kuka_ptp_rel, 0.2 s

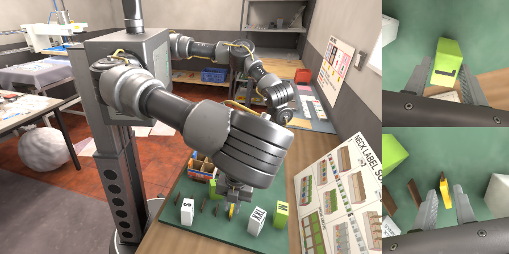R joints 88 39 -123 120 -60 -17 90, 400 -276 53, 0 0 -100, 97 -23 0, 24. L joints 90 -13 -124 56 -61 18 -60, 575 -22 85, 1 0 -100, 69 72 0, 42. Torso joints 795. Base. Camera 315 -747 648, -9 85 -51, 99 10 -1

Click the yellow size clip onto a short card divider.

R: PTP_REL {A1 -0.02, A2 0.08, A3 -0.01, A4 0.17, A5 0.01, A6 -0.12, A7 0.05}
R: GRIP(0.3)
L: PTP_REL {A1 0.07, A2 0.08, A3 0.09, A4 0.30, A5 -0.02, A6 -0.16, A7 0.16}
